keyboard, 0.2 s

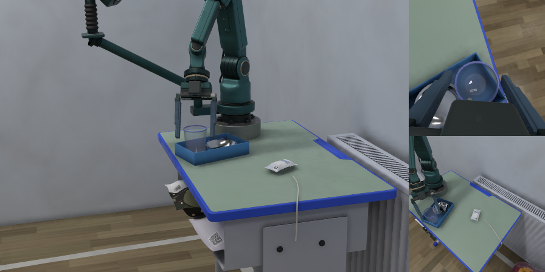R -38 462 1575, -5 86 -51, -99 0 11, 80. Camera 532, -1 29 96, 100 3 0

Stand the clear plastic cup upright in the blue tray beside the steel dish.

> r23 s1
